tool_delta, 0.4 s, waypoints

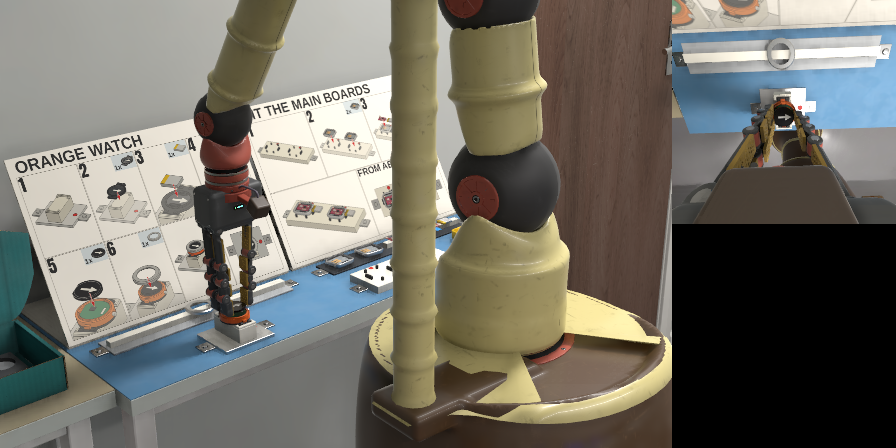R -168 651 1407, 0 100 1, 76 0 65, 32. Camera 721, -1 36 93, 100 2 0

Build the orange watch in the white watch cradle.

R500500503500500500495
